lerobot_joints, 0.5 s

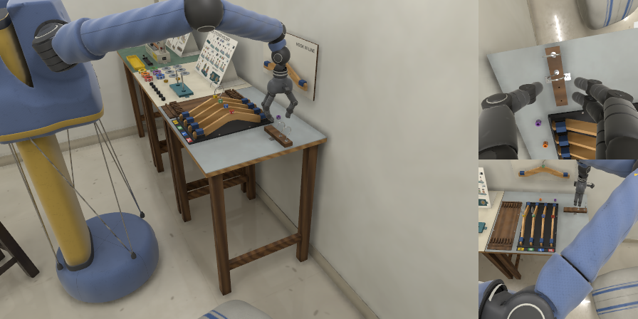R joints 110 39 -128 83 -67 18 -37, 876 -399 944, 0 0 -100, -98 19 0, 56, tips 0 -40 177, 15 39 178, -15 38 178. Torso joints 710. Base. Camera 152 -1672 1651, 32 78 -54, 91 -40 -4
{"j1.pos": 110.2, "j2.pos": 39.4, "j3.pos": -128.2, "j4.pos": 83.0, "j5.pos": -67.1, "j6.pos": 17.8, "j7.pos": -37.2, "grip.pos": 37, "thumb_x.pos": 0.0, "thumb_y.pos": -40.0, "thumb_z.pos": 176.7, "index_x.pos": 15.2, "index_y.pos": 38.5, "index_z.pos": 177.8, "middle_x.pos": -15.2, "middle_y.pos": 38.1, "middle_z.pos": 178.0, "t1.pos": 710.4, "forward.pos": 0.0, "left.pos": 0.0, "turn_left.pos": 0.0}

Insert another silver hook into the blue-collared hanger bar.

{"j1.pos": 105.8, "j2.pos": 39.8, "j3.pos": -125.1, "j4.pos": 81.3, "j5.pos": -67.5, "j6.pos": 15.2, "j7.pos": -38.3, "grip.pos": 37, "thumb_x.pos": 0.0, "thumb_y.pos": -40.5, "thumb_z.pos": 176.4, "index_x.pos": 15.2, "index_y.pos": 39.1, "index_z.pos": 177.7, "middle_x.pos": -15.2, "middle_y.pos": 38.1, "middle_z.pos": 177.9, "t1.pos": 710.6, "forward.pos": 0.0, "left.pos": 0.0, "turn_left.pos": 0.0}
